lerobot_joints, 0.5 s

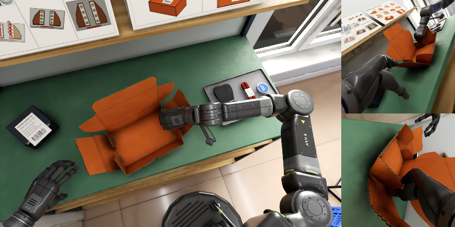R joints 91 51 -77 117 63 -53 -18, 547 -120 897, 60 -12 -79, 21 98 1, 0, tips 12 43 124, 16 54 125, 6 45 63, -10 43 56, -22 42 51. L joints 88 73 -68 95 137 -52 -55, 533 269 967, 24 -45 -86, -41 76 -51, 93, tips 15 8 124, 21 -97 127, 4 -102 125, -12 -102 122, -28 -102 103. Torso joints 176. Base. Camera 308 65 1652, 29 -26 -92, -61 -79 3
{"right_j1.pos": 91.3, "right_j2.pos": 51.1, "right_j3.pos": -77.0, "right_j4.pos": 117.2, "right_j5.pos": 62.6, "right_j6.pos": -52.8, "right_j7.pos": -18.0, "right_grip.pos": 0, "right_thumb_x.pos": 11.5, "right_thumb_y.pos": 42.7, "right_thumb_z.pos": 123.5, "right_index_x.pos": 16.4, "right_index_y.pos": 53.7, "right_index_z.pos": 125.1, "right_middle_x.pos": 6.5, "right_middle_y.pos": 44.7, "right_middle_z.pos": 62.7, "right_ring_x.pos": -10.1, "right_ring_y.pos": 43.1, "right_ring_z.pos": 56.0, "right_little_x.pos": -21.7, "right_little_y.pos": 42.1, "right_little_z.pos": 51.2, "left_j1.pos": 87.6, "left_j2.pos": 72.8, "left_j3.pos": -68.2, "left_j4.pos": 94.8, "left_j5.pos": 137.3, "left_j6.pos": -51.6, "left_j7.pos": -54.8, "left_grip.pos": 97, "left_thumb_x.pos": 14.9, "left_thumb_y.pos": 8.5, "left_thumb_z.pos": 123.6, "left_index_x.pos": 20.5, "left_index_y.pos": -97.1, "left_index_z.pos": 126.8, "left_middle_x.pos": 3.9, "left_middle_y.pos": -102.4, "left_middle_z.pos": 125.1, "left_ring_x.pos": -12.3, "left_ring_y.pos": -102.5, "left_ring_z.pos": 121.8, "left_little_x.pos": -27.7, "left_little_y.pos": -102.1, "left_little_z.pos": 103.4, "t1.pos": 176.0, "forward.pos": 0.0, "left.pos": 0.0, "turn_left.pos": 0.0}

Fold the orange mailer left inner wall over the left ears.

{"right_j1.pos": 90.4, "right_j2.pos": 50.7, "right_j3.pos": -77.9, "right_j4.pos": 115.9, "right_j5.pos": 62.9, "right_j6.pos": -52.4, "right_j7.pos": -19.1, "right_grip.pos": 0, "right_thumb_x.pos": 19.4, "right_thumb_y.pos": 76.4, "right_thumb_z.pos": 104.9, "right_index_x.pos": 23.6, "right_index_y.pos": 21.1, "right_index_z.pos": 106.2, "right_middle_x.pos": 6.4, "right_middle_y.pos": 44.6, "right_middle_z.pos": 63.2, "right_ring_x.pos": -10.2, "right_ring_y.pos": 43.3, "right_ring_z.pos": 55.8, "right_little_x.pos": -22.0, "right_little_y.pos": 42.0, "right_little_z.pos": 51.7, "left_j1.pos": 74.3, "left_j2.pos": 73.4, "left_j3.pos": -66.5, "left_j4.pos": 102.6, "left_j5.pos": 145.1, "left_j6.pos": -34.8, "left_j7.pos": -66.5, "left_grip.pos": 94, "left_thumb_x.pos": 15.3, "left_thumb_y.pos": 6.8, "left_thumb_z.pos": 124.5, "left_index_x.pos": 21.5, "left_index_y.pos": -103.1, "left_index_z.pos": 125.2, "left_middle_x.pos": 3.9, "left_middle_y.pos": -99.3, "left_middle_z.pos": 126.0, "left_ring_x.pos": -12.3, "left_ring_y.pos": -99.5, "left_ring_z.pos": 121.8, "left_little_x.pos": -27.9, "left_little_y.pos": -98.8, "left_little_z.pos": 104.7, "t1.pos": 175.1, "forward.pos": 0.0, "left.pos": 0.1, "turn_left.pos": 0.0}
